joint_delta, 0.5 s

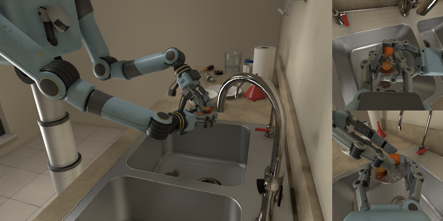R joints 36 -12 31 81 -53 77, 610 101 301, 39 90 -20, 90 -42 -10, 72. L joints 19 -8 86 18 -66 -20, 614 95 327, 60 -40 -69, -38 -91 20, 24. Torso joints 666. Camera 780 -700 675, -34 85 -40, 94 35 -6

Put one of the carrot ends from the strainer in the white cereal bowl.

R498499504502501518480 L495500495511534491476
